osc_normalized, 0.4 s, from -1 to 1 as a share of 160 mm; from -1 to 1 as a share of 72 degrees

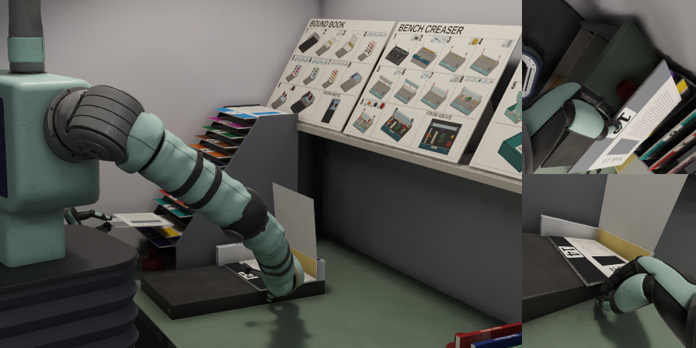R 546 -11 847, 4 58 -81, 89 35 29, 5, tips 13 30 105, 18 48 105, 3 48 105. L 342 404 966, 97 -26 2, -2 0 100, 0, tips 14 -33 104, 18 -43 104, 2 -42 104. Base. Camera -561 -1433 1507, 59 78 -20, 80 -60 0

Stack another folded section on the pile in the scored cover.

[0.000, 0.000, 0.000, 0.000, 0.000, 0.000, 0.75, 0.000, 0.000, 0.000, 0.000, 0.000, 0.000, 0.000, 0.000, 0.000, -0.227, -0.549, 0.024, 0.009, 0.022, -0.186, 1.00, 0.000, 0.000, 0.000, 0.000, 0.000, 0.000, 0.000, 0.000, 0.000, 0.000, 0.000, 0.000]
